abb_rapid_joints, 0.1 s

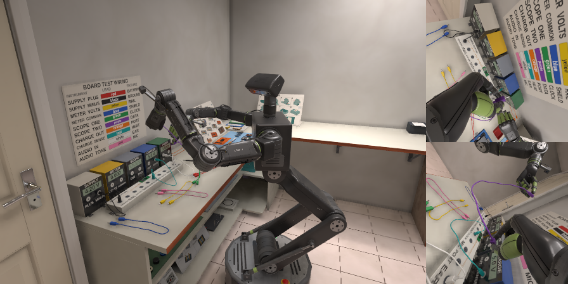R joints 89 48 -80 103 102 -34 -38, 538 -54 190, 47 31 -82, 9 91 40, 1, tips 14 35 124, 16 57 126, 7 45 64, -10 43 57, -21 42 52. L joints 90 37 -43 81 88 -92 124, 576 136 365, 18 -94 -27, -50 -33 80, 1, tips 16 -36 124, 16 -58 126, 7 -45 63, -10 -43 56, -21 -41 51. Torso joints 291. Base. Camera 202 1344 665, 8 -94 -32, -100 -7 -2
T_ROB_R: MoveAbsJ [89.5,48.0,-80.3,103.2,102.1,-34.4,-37.8], vmax, fine, tool0;
T_ROB_R: g_MoveTo 1.3;
T_ROB_R: Set_thumb [14.0,34.6,124.2];
T_ROB_R: Set_index [15.9,57.2,125.6];
T_ROB_R: Set_middle [6.6,44.7,63.9];
T_ROB_R: Set_ring [-9.8,42.6,57.1];
T_ROB_R: Set_little [-21.4,42.0,51.8];
T_ROB_L: MoveAbsJ [90.3,36.8,-42.7,80.6,88.2,-91.6,123.6], vmax, fine, tool0;
T_ROB_L: g_MoveTo 1.0;
T_ROB_L: Set_thumb [16.1,-35.7,124.2];
T_ROB_L: Set_index [15.7,-58.3,125.8];
T_ROB_L: Set_middle [6.9,-45.2,63.1];
T_ROB_L: Set_ring [-10.1,-42.9,56.5];
T_ROB_L: Set_little [-21.5,-41.4,51.4];
Set_torso [290.5];
Set_base [0.0,0.0,0.0];

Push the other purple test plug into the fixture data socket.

T_ROB_R: MoveAbsJ [89.4,47.4,-80.4,102.6,102.1,-34.5,-37.9], vmax, fine, tool0;
T_ROB_R: g_MoveTo 0.5;
T_ROB_R: Set_thumb [15.0,42.2,122.2];
T_ROB_R: Set_index [17.1,48.9,122.8];
T_ROB_R: Set_middle [6.6,44.6,63.5];
T_ROB_R: Set_little [-21.6,41.5,51.2];
T_ROB_L: MoveAbsJ [90.2,36.8,-42.7,80.0,88.2,-91.4,123.1], vmax, fine, tool0;
T_ROB_L: g_MoveTo 0.0;
T_ROB_L: Set_thumb [17.0,-42.9,122.1];
T_ROB_L: Set_index [16.8,-50.3,122.7];
T_ROB_L: Set_middle [6.8,-45.2,63.1];
T_ROB_L: Set_ring [-10.2,-42.9,56.2];
T_ROB_L: Set_little [-21.6,-41.4,51.4];
Set_base [-0.4,-0.4,0.0];
